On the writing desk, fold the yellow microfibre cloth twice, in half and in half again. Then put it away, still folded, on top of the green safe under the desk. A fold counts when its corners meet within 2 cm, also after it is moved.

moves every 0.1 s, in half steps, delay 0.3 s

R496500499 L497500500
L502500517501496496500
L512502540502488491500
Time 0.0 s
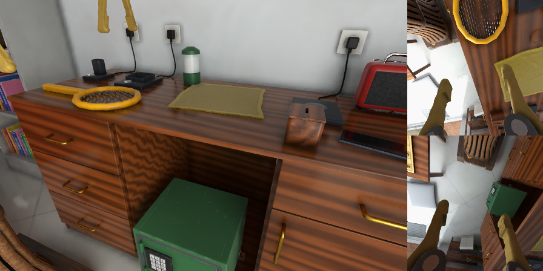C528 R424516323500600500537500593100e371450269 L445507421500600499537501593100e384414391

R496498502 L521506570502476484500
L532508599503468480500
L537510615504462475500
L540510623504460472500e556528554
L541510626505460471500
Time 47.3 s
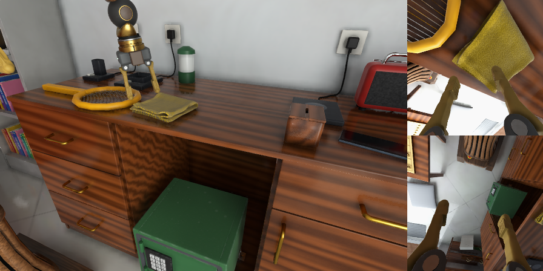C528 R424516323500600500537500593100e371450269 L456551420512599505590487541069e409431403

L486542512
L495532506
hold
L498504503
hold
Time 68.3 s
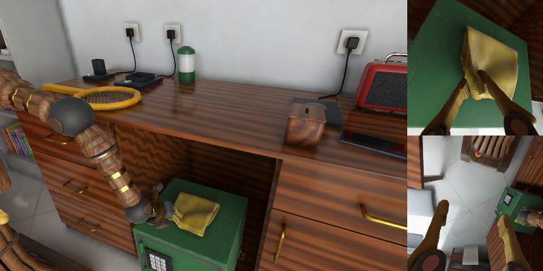C528 R416570303500600500537500593100e360505251 L481656396541572556585448505010e422548375

L477488493
hold
R497498501 L492496499
hold
hold
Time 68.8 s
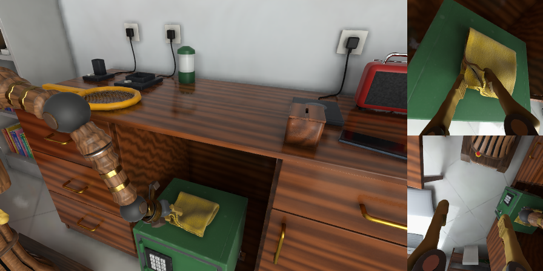C528 R416570303500600500537500593100e360505251 L478653395541572556585448505034e421544373

hold
hold
hold
hold
hold
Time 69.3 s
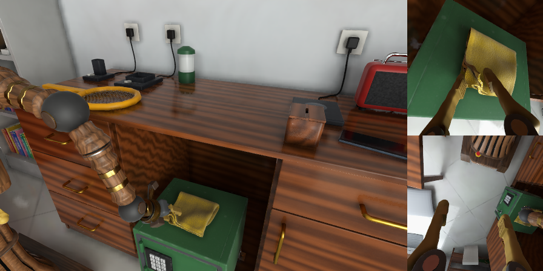C528 R416570303500600500537500593100e360505251 L477653395541572556585448505034e421544373

L484494497
L471490491
L458484482
L449478477
L438460465
L433438455500500500503e478446465
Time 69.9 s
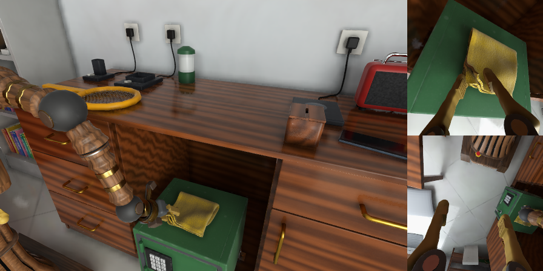C528 R416570303500600500537500593100e360505251 L475653394541572556585448505034e421543372

L437420442e475436467
L446414434502500501503e476432477
L457410427e488438498
L464412423e491442508
L472420430e493456508
